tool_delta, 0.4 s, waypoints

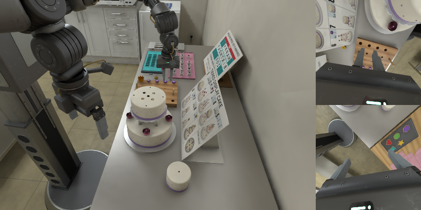R -183 365 341, 0 100 0, 82 0 -57, 110. L 50 555 841, 0 100 0, -100 0 5, 24. Base. Camera 1579, 0 66 75, 100 0 0

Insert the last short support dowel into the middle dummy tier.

R501500500500500500500 L395460613500500500500 B500500500
